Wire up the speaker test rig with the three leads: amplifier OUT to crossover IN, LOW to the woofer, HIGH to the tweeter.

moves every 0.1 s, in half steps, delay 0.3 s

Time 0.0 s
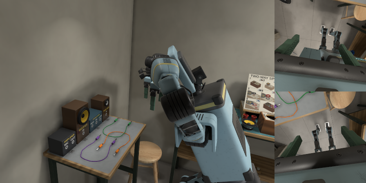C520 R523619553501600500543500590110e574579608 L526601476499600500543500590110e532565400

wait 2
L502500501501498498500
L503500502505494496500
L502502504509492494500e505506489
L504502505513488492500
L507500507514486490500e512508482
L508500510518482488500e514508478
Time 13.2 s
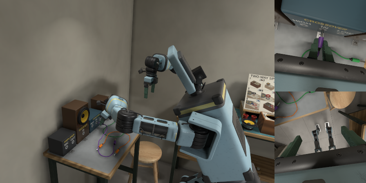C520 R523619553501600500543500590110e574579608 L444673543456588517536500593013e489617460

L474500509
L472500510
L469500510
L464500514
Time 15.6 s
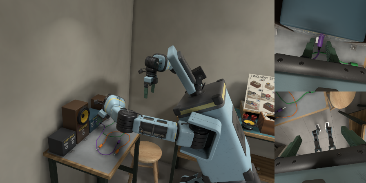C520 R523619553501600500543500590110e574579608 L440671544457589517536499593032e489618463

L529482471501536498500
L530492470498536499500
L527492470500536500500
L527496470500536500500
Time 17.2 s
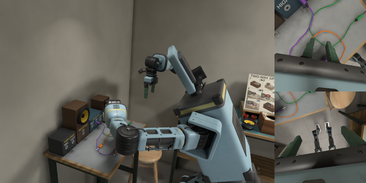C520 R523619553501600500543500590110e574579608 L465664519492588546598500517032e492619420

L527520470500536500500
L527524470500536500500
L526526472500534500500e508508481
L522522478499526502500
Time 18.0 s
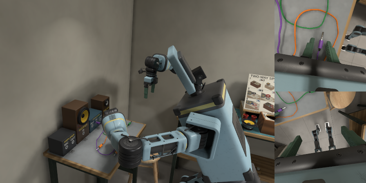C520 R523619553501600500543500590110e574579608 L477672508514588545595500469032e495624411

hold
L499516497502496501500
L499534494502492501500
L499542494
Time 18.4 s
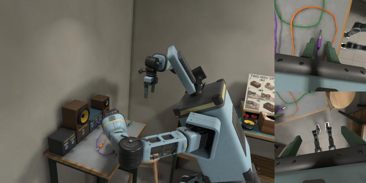C520 R523619553501600500543500590110e574579608 L477673507516588544594499466032e495624412

L499536497500496500500
L501524498
L500516500
hold
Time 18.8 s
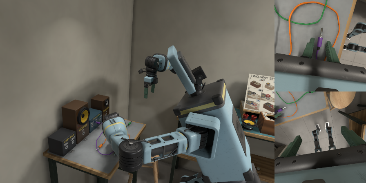C520 R523619552501600500543500590110e574579608 L477679506514588545595500469032e496627410

L500502500
L500500500500500500468
hold
hold
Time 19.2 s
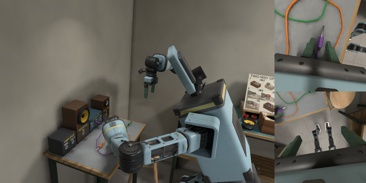C520 R523619553501600500543500590110e574579608 L477682506514588545595500470032e496628410

hold
hold
hold
hold
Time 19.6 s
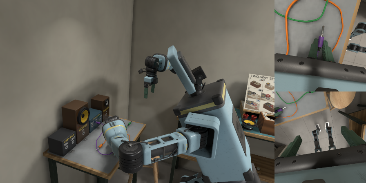C520 R523619553501600500543500590110e574579608 L477682506514588545595500470013e496628410

hold
L500480500
L497458498500498500500
L484446492500486500500e504474491
L471448485500472500500e507472486
L462458482500466500500
L459470482501464498500
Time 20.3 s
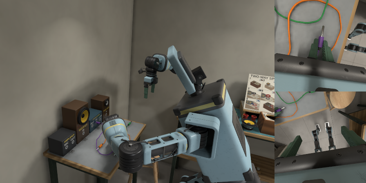C520 R523619553501600500543500590110e574579608 L477678506514588545596500471013e496627410

L459478482503462499500
L459482482502464501500
L460486480500464500500
L459488482500464500500
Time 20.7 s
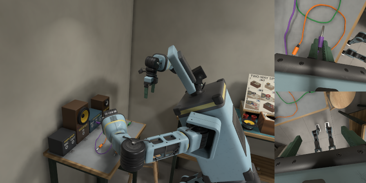C520 R523619553500600500543500590110e574579608 L470669503503588547600500494013e497623406

L459490482500464500500
L462490482500464500500
L460492480500464500500e502488497
L459494482502464501500
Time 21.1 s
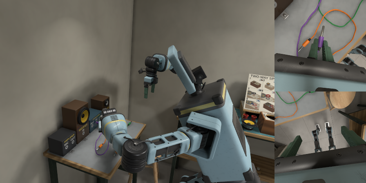C520 R523619553501600500543500590110e574579608 L460665498488588547597500524013e499621404

L459496482502464501500
L462496482500464500500
L462498482500464500500
L460500480500462500500
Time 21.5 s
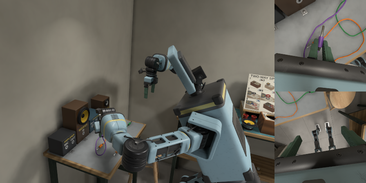C520 R523619553501600500543500590110e574579608 L452664495477587543589500546013e499620403

L460502480500462500500
L461504483500464500500
L459508482499464502500
L460514480499464502500e492494516
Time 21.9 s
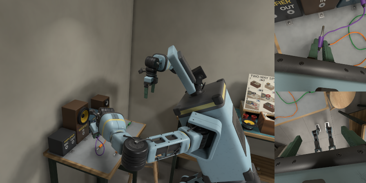C520 R523619553500600500543500590110e574579608 L443663490465587534570500572013e498619405

L463518483502466501500
L466520487502470501500
L474530492500482500500
L481530499500492500500
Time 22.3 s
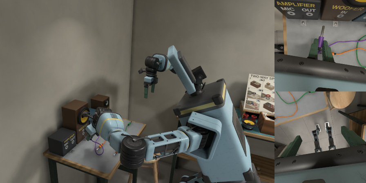C520 R523619553500600500543500590110e574579608 L434666486456587523548500588013e497619408

L490520501
hold
hold
hold
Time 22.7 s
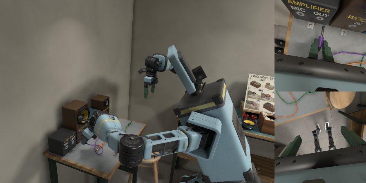C520 R523619553501600500543500590110e574579608 L429671485454587518537500593013e495621410

hold
L487504494498500499500
L475506490498500496500
L473506494
L478502500
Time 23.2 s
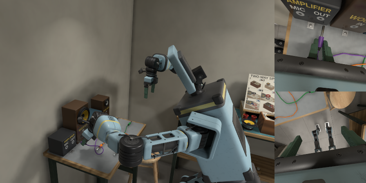C520 R523619553501600500543500590110e574579608 L429672485454587518537500593013e495621410

L482500505
L486500507
L491500503
hold
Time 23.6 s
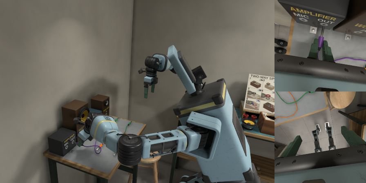C520 R523619553501600500543500590110e574579608 L423673484456588518537500593013e494622414

L500500500
hold
L499500502
L491500503
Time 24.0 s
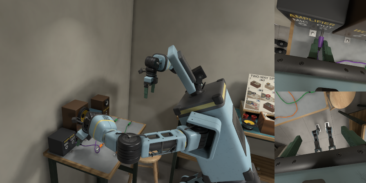C520 R523619553501600500543500590110e574579608 L422673484456588518537500593013e493622415

L481500507
L476500510
L473500511
L472500510501500503500
L468500512
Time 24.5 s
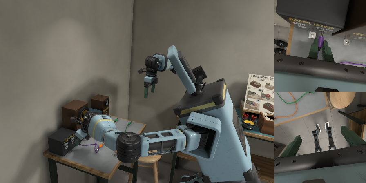C520 R523619552500600500543500590110e574579608 L419673485456588517537500593013e492622418

L474500509
hold
hold
hold
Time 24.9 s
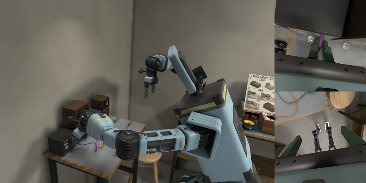C520 R524619552500600500543500590110e574579608 L417673487457589517537500593013e491622421

L492500502e502492494
L501500498
L504500498
hold
hold
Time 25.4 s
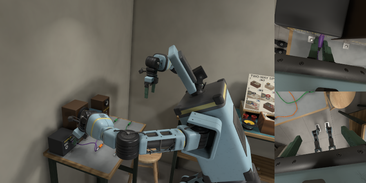C520 R523619553500600500543500590110e574579608 L417673487456588517537500593013e492621420

L503500499500500500519
hold
hold
hold
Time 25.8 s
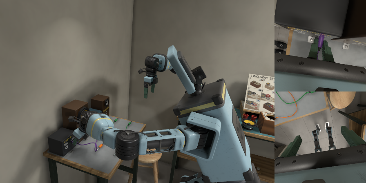C520 R523619553501600500543500590110e574579608 L417673487455588517537500593014e492621419

L501496498
L508480496
L518464495500496500500
L526462498500484500500
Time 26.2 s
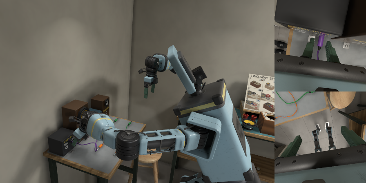C520 R523619553500600500543500590110e574579608 L417673486455588517537500593032e492621419

L529468503500472500500
L527474506500466500500
L526482508501464498500
L526490508501464498500
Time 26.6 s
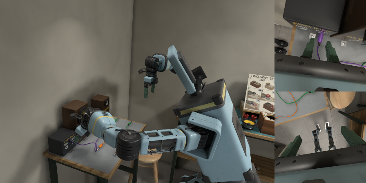C520 R523619552501600500543500590110e574579608 L421667485454588515532500595032e493619417

L526494508499464497500e493484524
L526496505498462499500
L524498507500462500500
L527504506501464498500
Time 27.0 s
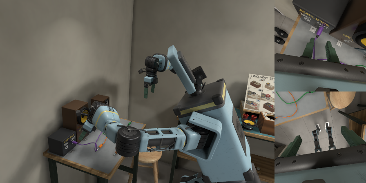C520 R523619553501600500543500590110e574579608 L427663487452588502503500600032e492616421

L526502508501464498500
L526504508498464499500
L526506508498464499500
L524506507500462500500
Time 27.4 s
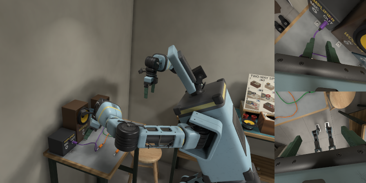C520 R523619553501600500543500590110e574579608 L433662488454588489476500597032e490615426

L526508505501462498500e494496530
L527510506501464498500
L527510506500464500500
L526508508500464500500
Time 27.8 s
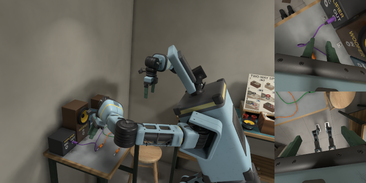C520 R523619553501600500543500590110e574579608 L437663490458588478453500588032e489615431

L526514508501464498500
L524518507501462498500
L524522507498464499500e498500532
L524524507498464499500e500492529
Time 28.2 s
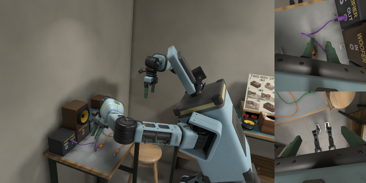C520 R523619553500600500543500590110e574580608 L443665491466588467431500572032e488615438

L524524507500466500500e499496526
L520522506501472498500e499502519
L512516503501482498500e499502512
L506506502500490500500e500498507
